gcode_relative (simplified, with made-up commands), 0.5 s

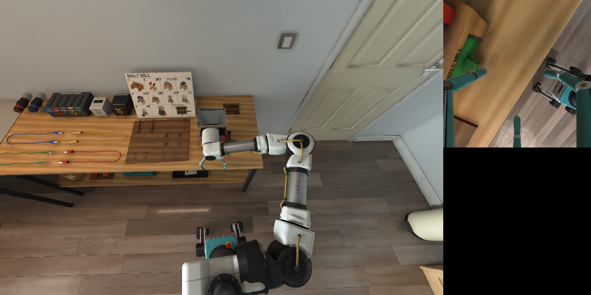R 551 -14 35, 0 0 -100, -100 10 0, 132, tips 0 -77 199, 61 35 200, -61 35 199. Base. Camera 153 -14 978, 47 -6 -88, -13 -99 0

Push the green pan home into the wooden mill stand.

G91 G1 X-8.4 Y1.1 Z114.2 A0.0 B0.0 C0.0 S128.3
M100 (thumb) 0.0 7.2 0.4
